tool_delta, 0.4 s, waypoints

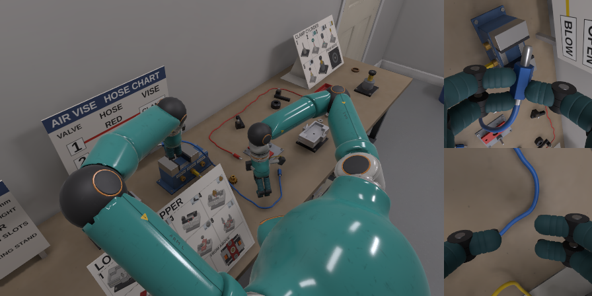R 127 806 675, 8 100 -6, 18 -7 -98, 26, tips 0 -22 130, 12 21 131, -12 21 130. L -165 604 682, -19 85 49, -37 -53 76, 6, tips 0 14 130, 12 -10 131, -12 -9 131. Base. Camera 884, 0 67 74, 100 1 0

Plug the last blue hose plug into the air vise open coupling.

R543456498504499446501t500499500i500500500m500501500 L500500500500500500494t500479484i500518490m500516489 B500500500
